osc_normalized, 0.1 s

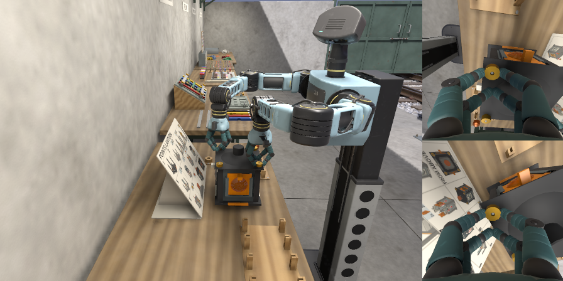R 493 3 196, 4 7 -100, -91 42 0, 18, tips 18 -16 130, 19 18 131, -19 6 126, -19 -6 126. L 339 116 197, 1 -8 -100, 99 10 0, 18, tips 18 16 131, 19 -18 131, -19 -6 127, -19 6 127. Base. Camera 491 1059 676, 2 -92 -39, -100 -3 0

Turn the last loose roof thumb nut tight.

[0.015, -0.023, 0.003, -0.001, 0.000, -0.350, 0.94, 0.000, 0.000, 0.000, 0.000, 0.000, 0.000, 0.000, 0.000, 0.000, 0.000, 0.000, 0.000, -0.021, 0.012, -0.003, -0.004, 0.006, -0.350, 0.94, 0.000, 0.006, 0.005, 0.000, 0.000, 0.000, 0.000, -0.006, 0.004, 0.000, 0.006, 0.004, 0.000, 0.000, 0.000]
